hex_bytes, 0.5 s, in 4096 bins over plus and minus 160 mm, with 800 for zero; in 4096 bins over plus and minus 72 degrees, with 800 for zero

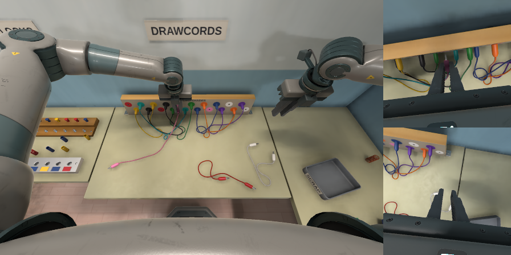R 331 458 376, 0 98 21, 100 0 0, 20. L -64 571 485, 0 98 21, 100 0 0, 12. Base. Head 0 56. Camera 665, 0 83 56, 100 0 0

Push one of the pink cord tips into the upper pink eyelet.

800800800800800800D7A8037EC801800800800FFB800800800800800
